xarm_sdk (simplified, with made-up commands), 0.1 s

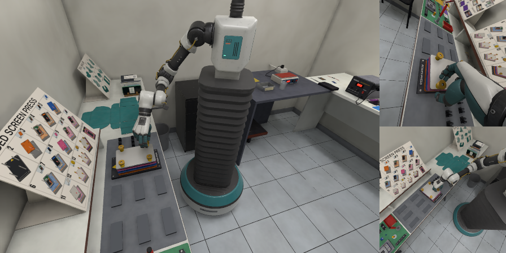R 392 -378 85, -1 -1 -100, 100 1 -1, 39, tips 15 20 124, 23 74 125, 6 73 125, -10 41 64, -22 40 58. Base. Camera 1037 -66 702, -79 -11 -60, -16 99 3
arm.set_servo_cartesian([392.2, -377.7, 84.6, -179.6, 0.4, 90.8])
arm.set_gripper_position(342)
arm.move_thumb(15.0, 19.9, 124.0)
arm.move_index(23.4, 73.7, 125.1)
arm.move_middle(6.0, 73.5, 125.1)
arm.move_ring(-10.1, 40.5, 64.2)
arm.move_little(-21.7, 39.6, 58.4)
base.move(0.0, 0.0, 0.0)

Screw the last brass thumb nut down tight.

arm.set_servo_cartesian([393.4, -378.4, 86.1, -180.4, 0.1, 106.6])
arm.set_gripper_position(341)
arm.move_thumb(15.2, 19.3, 124.1)
arm.move_index(23.3, 73.7, 125.0)
arm.move_middle(5.9, 73.4, 125.1)
arm.move_ring(-10.2, 40.6, 65.5)
arm.move_little(-21.4, 39.4, 59.1)
base.move(0.1, 0.0, 0.0)
